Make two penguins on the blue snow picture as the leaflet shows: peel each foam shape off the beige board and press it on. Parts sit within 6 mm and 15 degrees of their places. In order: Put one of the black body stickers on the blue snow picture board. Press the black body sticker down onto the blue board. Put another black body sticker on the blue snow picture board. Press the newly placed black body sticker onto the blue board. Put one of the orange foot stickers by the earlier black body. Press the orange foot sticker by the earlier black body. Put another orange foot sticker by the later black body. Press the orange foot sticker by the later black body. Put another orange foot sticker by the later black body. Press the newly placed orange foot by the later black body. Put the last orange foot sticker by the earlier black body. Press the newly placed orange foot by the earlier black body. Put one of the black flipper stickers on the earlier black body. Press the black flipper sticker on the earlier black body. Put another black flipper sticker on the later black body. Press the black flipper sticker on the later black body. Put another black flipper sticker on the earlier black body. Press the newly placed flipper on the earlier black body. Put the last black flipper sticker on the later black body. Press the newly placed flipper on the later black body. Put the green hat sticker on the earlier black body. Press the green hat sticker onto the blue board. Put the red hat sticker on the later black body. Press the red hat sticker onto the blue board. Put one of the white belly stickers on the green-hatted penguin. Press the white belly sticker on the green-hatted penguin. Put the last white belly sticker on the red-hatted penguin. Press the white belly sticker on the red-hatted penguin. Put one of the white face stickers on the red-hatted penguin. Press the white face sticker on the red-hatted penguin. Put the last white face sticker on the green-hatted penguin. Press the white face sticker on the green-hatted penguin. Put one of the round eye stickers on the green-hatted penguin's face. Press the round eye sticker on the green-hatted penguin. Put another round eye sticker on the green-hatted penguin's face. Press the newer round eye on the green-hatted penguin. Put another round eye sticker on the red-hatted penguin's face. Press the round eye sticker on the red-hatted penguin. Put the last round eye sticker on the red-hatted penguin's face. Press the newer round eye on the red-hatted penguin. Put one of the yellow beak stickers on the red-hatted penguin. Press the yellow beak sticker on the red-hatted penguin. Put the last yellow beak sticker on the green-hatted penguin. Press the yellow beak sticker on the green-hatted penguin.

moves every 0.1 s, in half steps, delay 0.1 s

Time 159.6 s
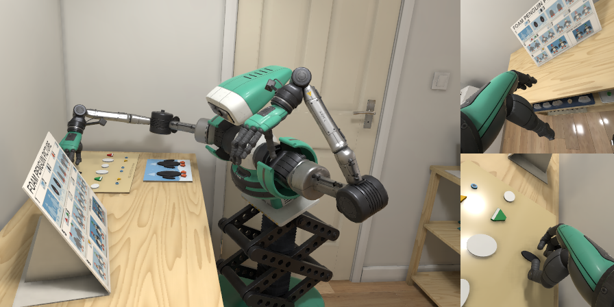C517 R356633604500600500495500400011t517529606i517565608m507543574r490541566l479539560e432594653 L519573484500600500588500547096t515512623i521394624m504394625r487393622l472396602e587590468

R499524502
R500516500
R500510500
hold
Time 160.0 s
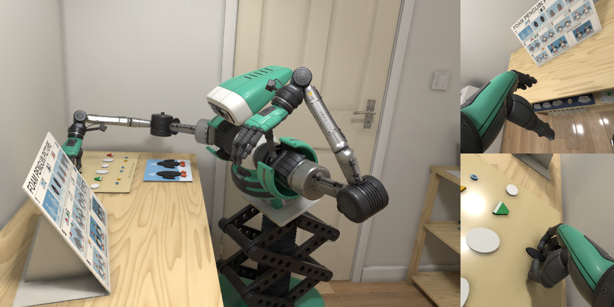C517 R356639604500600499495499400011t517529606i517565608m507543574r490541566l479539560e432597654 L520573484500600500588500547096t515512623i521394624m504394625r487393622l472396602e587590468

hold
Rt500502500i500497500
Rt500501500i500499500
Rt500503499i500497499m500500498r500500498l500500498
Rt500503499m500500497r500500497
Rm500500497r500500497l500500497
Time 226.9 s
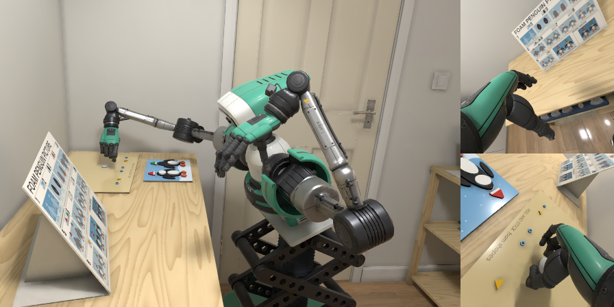C517 R388632630500600500521500402027t516518607i516576608m507543574r490540566l479539559e459600647 L512573458500600500595500531096t515512623i521394624m504394625r487393622l472396602e575590431

hold
B505500500
B514499500
B521498500
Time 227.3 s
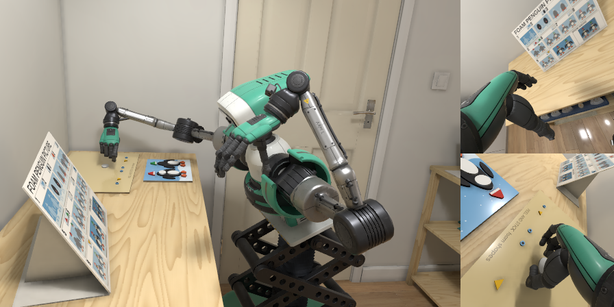C517 R387632629500600500521500402027t516518607i516576608m507543574r490540566l479539559e458600646 L512572458500600500595500531096t515512623i521394624m504394625r487393622l472396602e574590431

B522498500
B517498500
B509499500
hold
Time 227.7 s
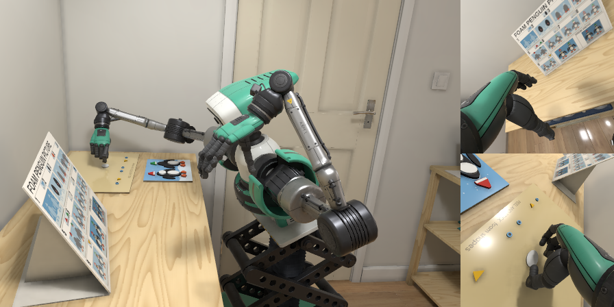C517 R378633627501600500521500402027t516518607i516576608m507543574r490540566l479539559e450600645 L502573456500600500595500531096t515512623i521394624m504394625r487393622l472396602e566590429

hold
hold
hold
hold
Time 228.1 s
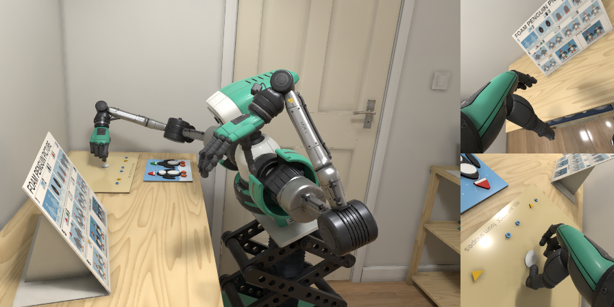C517 R378632627500600500521500402027t516518607i516576608m507543574r490540566l479539559e449600644 L503573456500600500595500531096t515512623i521394624m504394625r487393622l472396602e566590429

hold
hold
hold
hold
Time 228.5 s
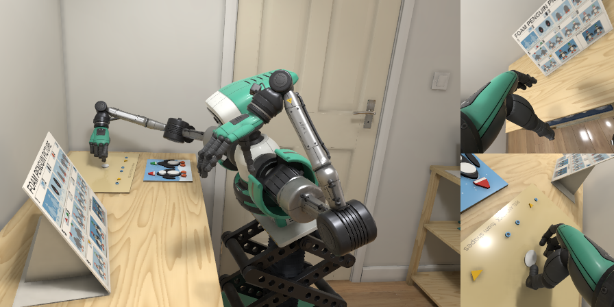C517 R378632627501600500521500402027t516518607i516576608m507543574r490540566l479539559e449600644 L502573456500600500595500531096t515512623i521394624m504394625r487393622l472396602e565590429

R499514502
R499526502499500502500
R499528502
R502522501
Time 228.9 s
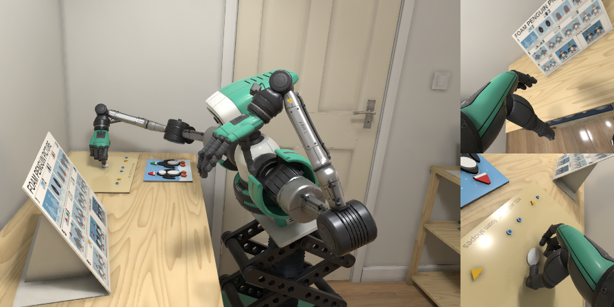C517 R378637628500600499521499402027t516518607i516576608m507543574r490540566l479539559e450601645 L502573456500600500595500531096t515512623i521394624m504394625r487393622l472396602e565590429

R501516498
R500510500
hold
hold
